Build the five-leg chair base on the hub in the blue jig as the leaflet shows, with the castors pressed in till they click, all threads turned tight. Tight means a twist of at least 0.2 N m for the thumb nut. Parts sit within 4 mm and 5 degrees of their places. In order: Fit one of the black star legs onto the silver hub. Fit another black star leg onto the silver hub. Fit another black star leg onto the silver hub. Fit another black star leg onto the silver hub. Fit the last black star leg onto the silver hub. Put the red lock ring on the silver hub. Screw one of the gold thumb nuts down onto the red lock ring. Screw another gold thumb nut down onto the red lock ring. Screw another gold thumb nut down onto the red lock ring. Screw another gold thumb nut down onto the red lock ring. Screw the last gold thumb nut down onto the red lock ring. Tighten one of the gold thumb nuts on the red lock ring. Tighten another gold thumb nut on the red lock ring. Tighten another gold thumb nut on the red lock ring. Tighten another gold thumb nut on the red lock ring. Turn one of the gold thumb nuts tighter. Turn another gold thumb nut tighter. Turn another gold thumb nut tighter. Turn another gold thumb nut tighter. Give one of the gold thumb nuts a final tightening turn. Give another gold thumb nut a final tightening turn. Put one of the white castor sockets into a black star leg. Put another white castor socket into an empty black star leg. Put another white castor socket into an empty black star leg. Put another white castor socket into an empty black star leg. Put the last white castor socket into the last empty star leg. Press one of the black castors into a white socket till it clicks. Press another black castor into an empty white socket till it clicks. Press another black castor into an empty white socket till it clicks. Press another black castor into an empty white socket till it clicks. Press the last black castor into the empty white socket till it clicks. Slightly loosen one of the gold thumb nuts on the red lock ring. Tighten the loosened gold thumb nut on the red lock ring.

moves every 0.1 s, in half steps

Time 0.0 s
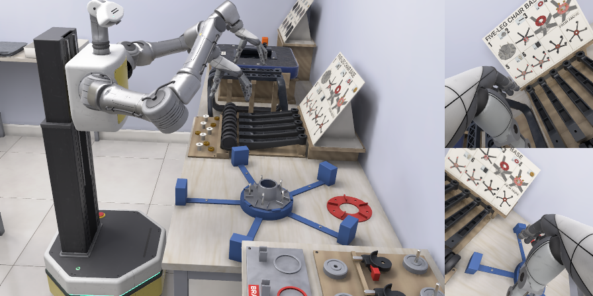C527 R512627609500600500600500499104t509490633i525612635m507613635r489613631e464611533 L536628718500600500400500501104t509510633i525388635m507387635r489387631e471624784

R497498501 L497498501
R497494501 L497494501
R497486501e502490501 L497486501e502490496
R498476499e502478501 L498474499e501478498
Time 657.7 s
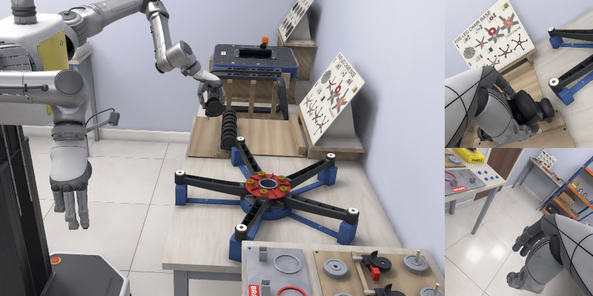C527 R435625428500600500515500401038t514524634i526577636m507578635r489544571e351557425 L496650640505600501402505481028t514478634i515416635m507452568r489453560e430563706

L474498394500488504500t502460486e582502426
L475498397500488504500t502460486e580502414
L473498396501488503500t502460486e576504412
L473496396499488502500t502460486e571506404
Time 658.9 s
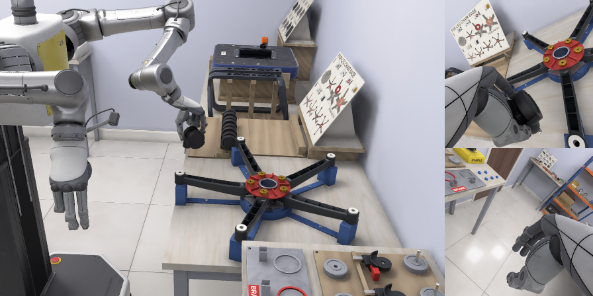C527 R435625428500600500515500401038t514524634i526577636m507578635r489544571e350557425 L481650571498600499411498454028t514478634i515416635m507452568r489453560e466567643

L481512430499492502500t501460486e507520421
L486518458497494501500t501460486e503522449
L491524484t501460486
L496516498t500460486
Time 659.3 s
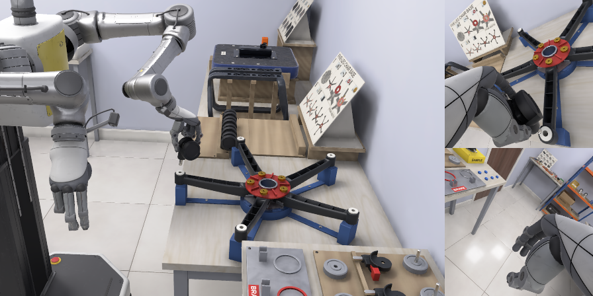C527 R435625428500600500515500401038t514524634i526577636m507578635r489544571e350557425 L478654561497600499414497450028t514478634i515416635m507452568r489453560e467571631

Lt500460486
Lt500460486
Lt500460486
Lt500460486
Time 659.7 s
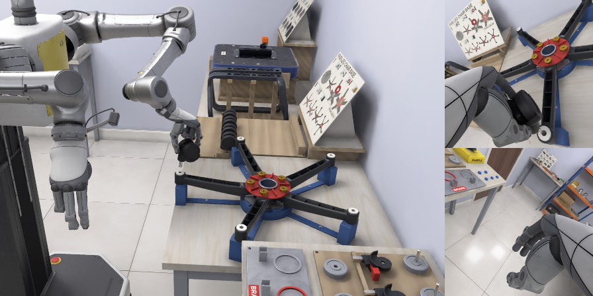C527 R435625428500600500515500401038t514524634i526577636m507578635r489544571e350557425 L478655561497600498413497450028t514478634i515416635m507452568r489453560e467572631

Lt500460486
L498498504t500460486
L497498505t500460486
Lt499460485
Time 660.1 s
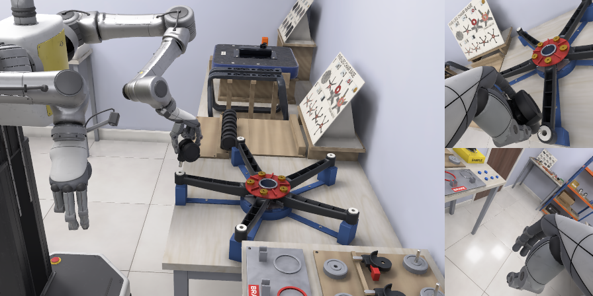C527 R435625428500600500515500401038t514524634i526577636m507578635r489544571e350557425 L478655561497600498413497450028t514478634i515416635m507452568r489453560e467572631

Lt499460485
Lt499460486
Lt499460486i506539488
L497502501t499460486
L495508497t499460486
L494514494t499460486
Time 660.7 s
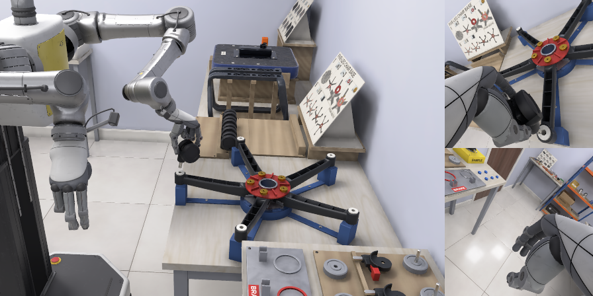C527 R435625428500600500515500401038t514524634i526577636m507578635r489544571e350557425 L477656561497600498413496450028t514478634i516416635m507452568r489453560e467573631

L495516497t499460486
L497512501t499460486
L498508504t499460486
L500504504t499460486
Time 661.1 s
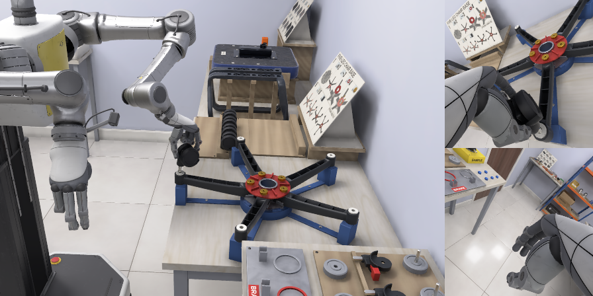C527 R435625428500600500515500401038t514524634i526577636m507578635r489544571e350557425 L477659560497600498413497450028t514478634i516416635m507452568r489453560e467575630

L500502504t499460486
L500500504t499460486
L501500503t499460485
L503500504t498460485
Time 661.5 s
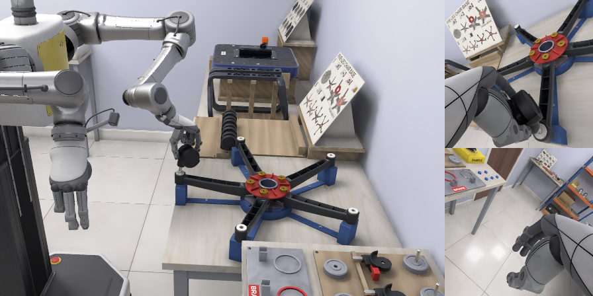C527 R435625428500600500515500401038t514524634i526577636m507578635r489544571e350557425 L478660560497600498413496450028t514478634i516416635m507452568r489453560e467576630

Lt498460485
L500498504t498460486
L498502504t498460486
Lt498460486
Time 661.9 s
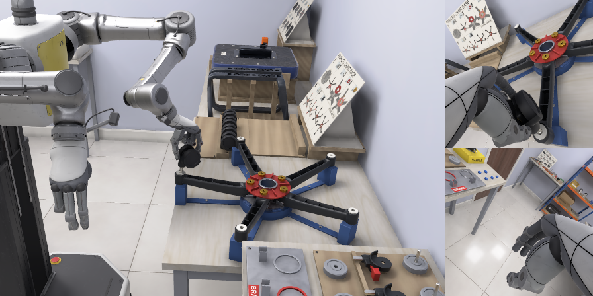C527 R435625428500600500515500401038t514524634i526577636m507578635r489544571e350557425 L478661561497600498413496450029t514479634i516416635m507452568r489453560e467576630

Lt498460486
L499498502t498460485
Lt498460485
Lt498460485
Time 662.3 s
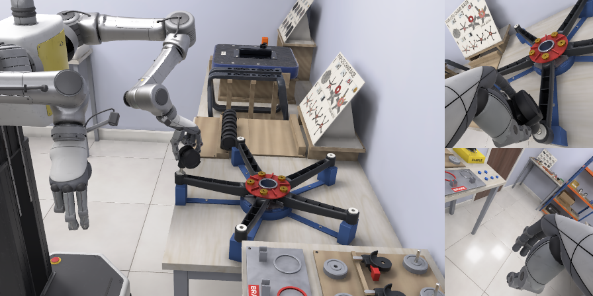C527 R435625428500600500515500401038t514524634i526577636m507578635r489544571e350557425 L478661561497600498413496450029t514479634i516416635m507452568r489453560e467577630

L496498500501500498500t498460486
L492498498504500493500t498460486
L489500496507500488500t498460486
L487502495509500484500t498460485
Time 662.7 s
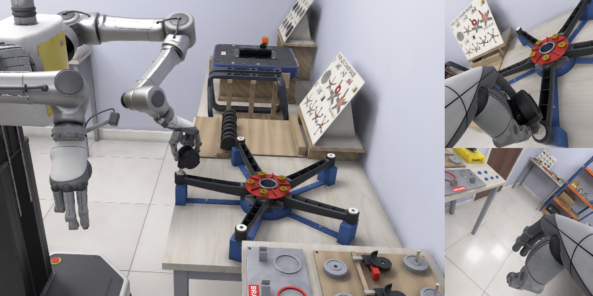C527 R435625428500600500515500401038t514524634i526577636m507578635r489544571e350557425 L477661560502600501413502450029t514479634i516416635m507452568r489453560e467577627

L486504497509500484500t497460485
L487506495508500486500t497460485
L489508499506500489500t497460486e494506465
Re504494500 L493510501504500493500t497460486e497504476
